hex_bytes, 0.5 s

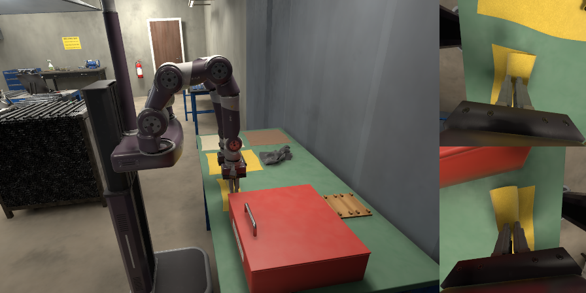R 35 587 879, 0 100 0, -99 0 -12, 10. L 18 587 998, 1 100 0, 99 -1 14, 10. Base. Camera 631, -2 40 92, 100 4 0

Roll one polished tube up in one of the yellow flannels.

802716713800800800E467FA8E2708800800800E50800800800
